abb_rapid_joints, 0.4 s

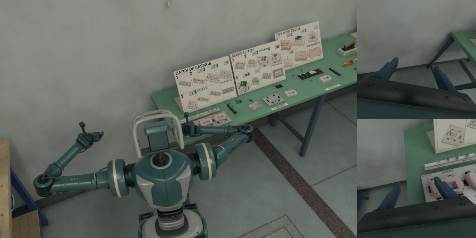R joints 75 59 -85 131 -150 64 71, 496 -169 879, 78 18 -60, 23 -97 -1, 88. L joints 23 100 -23 129 -119 37 45, 476 355 970, 82 -13 -56, -16 -99 -1, 91. Torso joints 286. Base. Camera -866 30 2242, 72 -10 -68, -19 -98 -6
T_ROB_R: MoveAbsJ [74.8,59.2,-85.5,130.6,-150.2,63.9,71.1], vmax, fine, tool0;
T_ROB_R: g_MoveTo 88.3;
T_ROB_L: MoveAbsJ [23.0,100.3,-22.8,129.1,-119.0,37.2,45.5], vmax, fine, tool0;
T_ROB_L: g_MoveTo 91.0;
Set_torso [285.8];
Set_base [0.0,0.0,0.0];

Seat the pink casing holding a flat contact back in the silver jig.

T_ROB_R: MoveAbsJ [81.1,70.8,-88.0,124.2,-131.9,52.4,55.0], vmax, fine, tool0;
T_ROB_R: g_MoveTo 30.3;
T_ROB_L: MoveAbsJ [27.9,75.4,-19.5,131.7,-122.3,56.5,33.5], vmax, fine, tool0;
T_ROB_L: g_MoveTo 32.9;
Set_torso [287.3];
